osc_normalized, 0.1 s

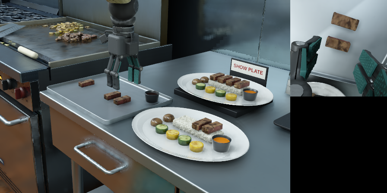R 874 -223 79, 0 0 -100, 100 5 0, 70. Camera 242 -1113 458, 58 72 -37, 78 -62 2

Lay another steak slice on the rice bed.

[-0.015, 0.127, -0.032, 0.000, 0.000, 0.000, -0.25]
